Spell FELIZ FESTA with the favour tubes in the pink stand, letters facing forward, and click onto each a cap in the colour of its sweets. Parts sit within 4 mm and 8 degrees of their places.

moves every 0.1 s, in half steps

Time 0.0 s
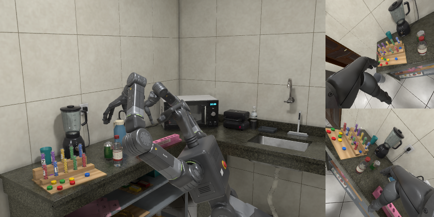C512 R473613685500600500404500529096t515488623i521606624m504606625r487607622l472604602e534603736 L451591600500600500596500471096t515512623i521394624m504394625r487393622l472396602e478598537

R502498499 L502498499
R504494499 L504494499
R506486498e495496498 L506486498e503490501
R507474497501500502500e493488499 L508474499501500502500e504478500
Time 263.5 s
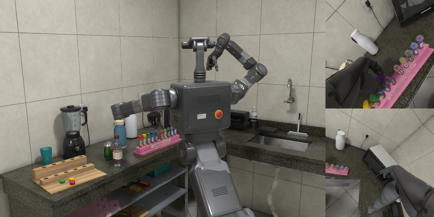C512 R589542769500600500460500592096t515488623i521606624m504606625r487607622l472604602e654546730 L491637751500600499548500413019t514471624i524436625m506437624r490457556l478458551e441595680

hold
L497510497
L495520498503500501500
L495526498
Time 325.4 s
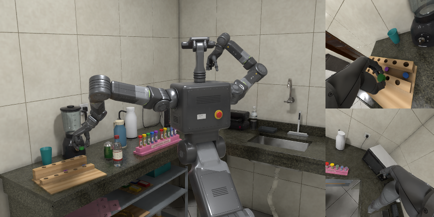C512 R589542768500600500460500592096t515488623i521606624m504606625r487607622l472604602e654546730 L390638649499600500600501503019t515470624i524437625m507435625r490458556l478458551e433548585

L567476620499522498500
L569480619501522497500
L570484616502524499500t501485495r500499500
L574486615500524500500
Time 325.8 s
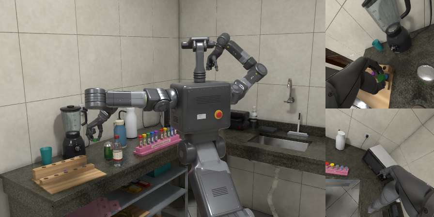C512 R589542768500600500460500592096t515488623i521606624m504606625r487607622l472604602e654546730 L406634675500600500599500485019t515470624i524437625m507435625r490457556l478458551e425562593

L576488614500524500500
L577490611500522500500
L579492611500524500500t501484495m499510495
L583496609500524500500e494588614
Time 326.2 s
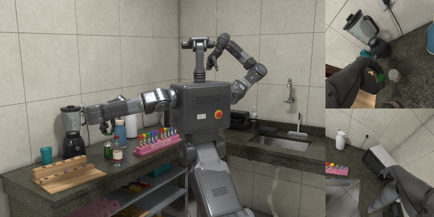C512 R589542769500600500460500592096t515488623i521606624m504606625r487607622l472604602e654546730 L421632697500600499595500469019t515470624i524437625m506436625r490457556l478458551e420584612

L586498608500524500500
L590498606502524499500t502482495i498507498m500510496
L592500601502524499500t502481494
L593500598500524500500
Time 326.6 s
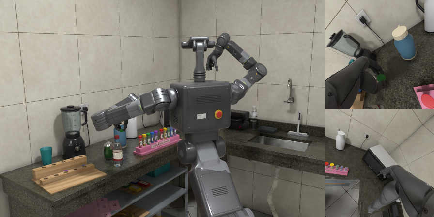C512 R589542769500600500460500592096t515488623i521606624m504606625r487607622l472604602e654546730 L437632716500600500589500455019t516470624i524437625m506436625r490457556l478458551e422598636

L596500595500524500500e536532617
L598500594500524500500e541522613
L599500592502524499500t501482494i499507498e547516606
L602500588502524499500e554512601
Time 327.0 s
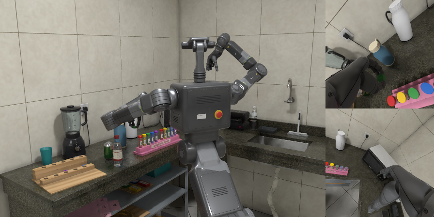C512 R589542769500600500460500592096t515488623i521606624m504606625r487607622l472604602e654546730 L459632738500600499580500439019t516470624i523437625m506436625r490457556l478458551e431603659

L603500586502524499500
L604500583502526499500
L606502580502524499500
L607502578500524500500
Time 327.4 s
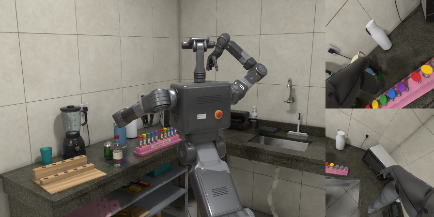C512 R589542769500600500460500592096t515488623i521606624m504606625r487607622l472604602e654546730 L481633755500600499568499427019t516470624i524437625m506436625r490457556l478458551e444605678

L609502577502524499500e575490575
L608504575502524499500t500483495e577486568
L604506572502524499500e578486561
L597510565502522499500e579490552
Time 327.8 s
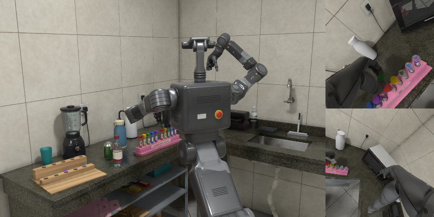C512 R589542769500600500460500592096t515488623i521606624m504606625r487607622l472604602e654546730 L503634770500600499555499416019t515470624i524437625m506436625r490457556l478458551e460602692

L577512551502516499500e565492539
L553514535502512499500
L527510519
L509504507
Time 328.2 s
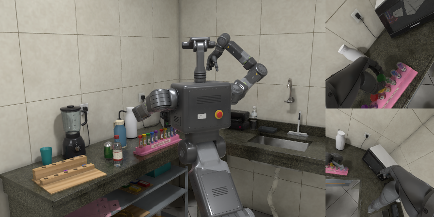C512 R589542769500600500460500592096t515488623i521606624m504606625r487607622l472604602e654546730 L513637777500600499549500413019t515470624i524437625m506436625r490457556l478458551e470601698

Lt501484495i499506498
hold
hold
hold
hold
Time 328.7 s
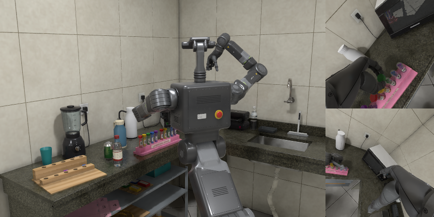C512 R589542769500600500460500592096t515488623i521606624m504606625r487607622l472604602e654546730 L513637777500600500549500413019t515470624i524437625m506436625r490457556l478458551e470602698

L500498494
L499498492
hold
hold
hold
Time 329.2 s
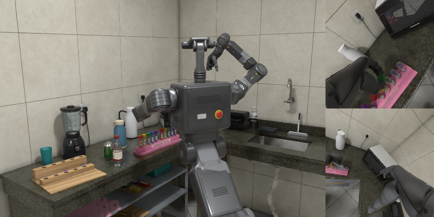C512 R589542769500600500460500592096t515488623i521606624m504606625r487607622l472604602e654546730 L513637777500600500549500413019t515470624i524437625m506436625r490457556l478458551e470602698

L499510498
L501522497
L500528496
L500524496
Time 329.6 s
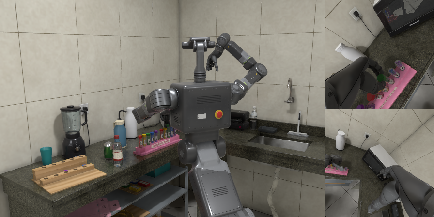C512 R589542769500600500460500592096t515488623i521606624m504606625r487607622l472604602e654546730 L513641777500600500549500413019t515470624i524437625m506436625r490457556l478458551e471604697

L499520498
L499518498
hold
hold
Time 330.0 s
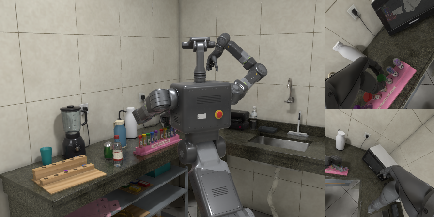C512 R589542769500600500460500592096t515488623i521606624m504606625r487607622l472604602e654546730 L513645777500600500549500413019t515470624i524437625m506436625r490457556l478458551e471606697

hold
L499500496t501487496i500504499m499507497
Lt500496499i500501500m500503499
L499500496502502499500t500501500i500499500m500499500
Lt500501500
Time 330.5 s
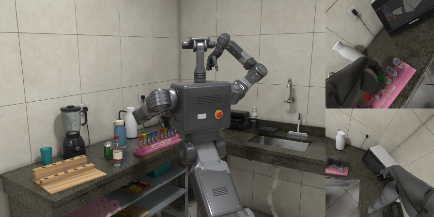C512 R589542769500600500460500592096t515488623i521606624m504606625r487607622l472604602e654546730 L513645776500600500548500412022t515472624i524436625m506435625r490457556l478458551e471606696

Lt500502500i500498500m500498500
L497496499t500502500i500497500m500498500
L491482495t500502500m500498500
L486466493r500501502l500501501
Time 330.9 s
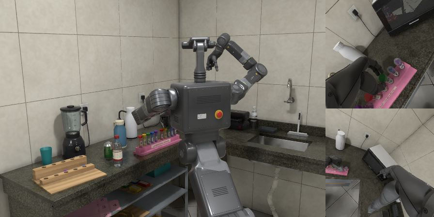C512 R589542769500600500460500592096t515488623i521606624m504606625r487607622l472604602e654546730 L512643776500600501548500412026t515474624i524433625m506432625r490457556l478458551e470606696

L488470492i500498500m500499500r500503503l501502503
Lt500501500m500499500r500502506l501503504
Lr500501505l501501505
hold
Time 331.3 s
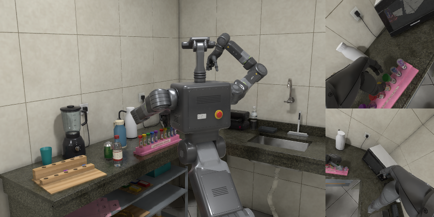C512 R589542769500600500460500592096t515488623i521606624m504606625r487607622l472604602e654546730 L511641776500600500548500412028t515475624i524432625m506431625r490459562l479461556e468604696

Lr500500502l501501502
Lt500496500i500503500m500504500r500500504l500500503
hold
Li500503500m500504500r500500502
Lt500497500i500503500m500504500
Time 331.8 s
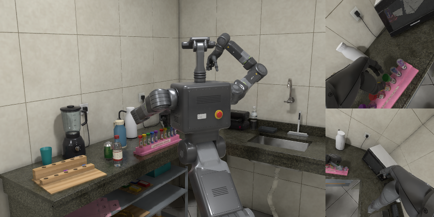C512 R589542769500600500460500592096t515488623i521606624m504606625r487607622l472604602e654546730 L511641776500600500548500412021t515471624i524434625m506435625r490460566l478461560e468604696

Lt500497500i500503500m500504500
Lt500497500i500503500m500504500
Lt500497500i500503500m500504500
Lt500497500i500503500m500504500
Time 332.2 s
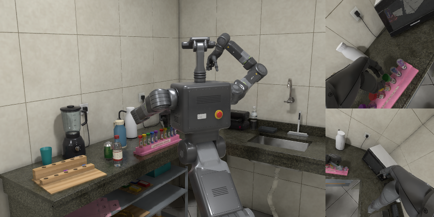C512 R589542769500600500460500592096t515488623i521606624m504606625r487607622l472604602e654546730 L511641776500600500548500412014t515468624i524438625m506440625r490460566l478461560e468604696

Lt500497500i500503500m500504500
Lt500497500i500504500m500504500
Lt500497500m500504500
Lt500497500i500504500m500505500
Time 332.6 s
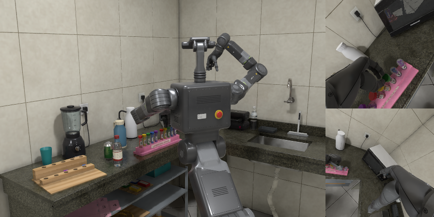C512 R589542769500600500460500592096t515488623i521606624m504606625r487607622l472604602e654546730 L511641776500600500548500412006t515464624i524442625m506445625r490460566l478461560e468604696

Lt500497500i500504500m500505500
Lt500497500i500504500m500503500
Lt500497500i500504500
Lt500496500i500504500
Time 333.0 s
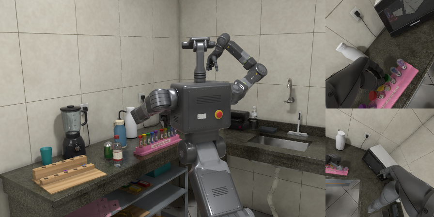C512 R589542769500600500460500592096t515488623i521606624m504606625r487607622l472604602e654546730 L511641776500600500548500412000t515461624i524447625m506449625r490460566l478461560e468604696

L499500498500498500500
L500506500t500498500i499501500m500501500
L500514500498498501500t501489496i498505498m500506497r500500498l500500498
L499520496t502478491i497511496m499511494r500500497
